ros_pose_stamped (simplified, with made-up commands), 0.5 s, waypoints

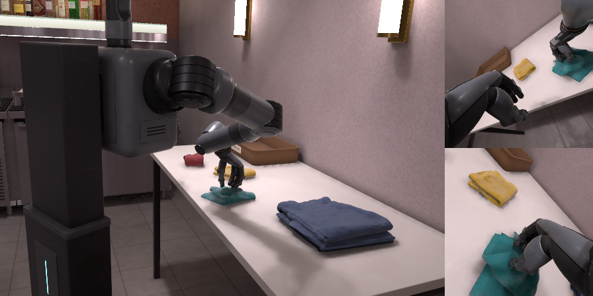R 574 64 852, -14 3 -99, 97 -20 -14, 26, tips 17 25 124, 25 68 125, 6 68 125, -15 69 121. L 492 309 992, 0 0 -100, -97 25 0, 26, tips 17 -26 124, 25 -68 125, 6 -68 125, -14 -68 121. Base. Camera -557 -853 1367, 74 62 -25, 65 -76 4
right_pose: {position: {x: 0.5743, y: 0.0644, z: 0.8525}, orientation: {x: -0.774, y: -0.630, z: 0.044, w: 0.053}}
right_gripper: {position: 0.0261}
right_thumb: {thumb_x: 0.0168, thumb_y: 0.0253, thumb_z: 0.1237}
right_index: {index_x: 0.0254, index_y: 0.0678, index_z: 0.1246}
right_middle: {middle_x: 0.0056, middle_y: 0.0680, middle_z: 0.1248}
right_ring: {ring_x: -0.0145, ring_y: 0.0686, ring_z: 0.1214}
left_pose: {position: {x: 0.4923, y: 0.3087, z: 0.9915}, orientation: {x: -0.613, y: 0.790, z: 0.002, w: 0.000}}
left_gripper: {position: 0.0256}
left_thumb: {thumb_x: 0.0169, thumb_y: -0.0258, thumb_z: 0.1237}
left_index: {index_x: 0.0254, index_y: -0.0680, index_z: 0.1247}
left_middle: {middle_x: 0.0056, middle_y: -0.0678, middle_z: 0.1247}
left_ring: {ring_x: -0.0144, ring_y: -0.0677, ring_z: 0.1213}
base: {forward: 0.0000, left: 0.0000, turn_left: 0.000}

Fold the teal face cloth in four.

right_pose: {position: {x: 0.5707, y: 0.0645, z: 0.8352}, orientation: {x: -0.773, y: -0.631, z: 0.044, w: 0.053}}
right_gripper: {position: 0.0254}
right_thumb: {thumb_x: 0.0169, thumb_y: 0.0259, thumb_z: 0.1238}
right_index: {index_x: 0.0252, index_y: 0.0669, index_z: 0.1246}
right_middle: {middle_x: 0.0056, middle_y: 0.0681, middle_z: 0.1247}
right_ring: {ring_x: -0.0143, ring_y: 0.0678, ring_z: 0.1213}
left_pose: {position: {x: 0.4923, y: 0.3086, z: 0.9923}, orientation: {x: -0.613, y: 0.790, z: 0.002, w: 0.000}}
left_gripper: {position: 0.0254}
left_thumb: {thumb_x: 0.0170, thumb_y: -0.0260, thumb_z: 0.1238}
left_index: {index_x: 0.0250, index_y: -0.0681, index_z: 0.1247}
left_middle: {middle_x: 0.0056, middle_y: -0.0679, middle_z: 0.1247}
left_ring: {ring_x: -0.0140, ring_y: -0.0678, ring_z: 0.1213}
base: {forward: 0.0000, left: 0.0000, turn_left: -0.001}
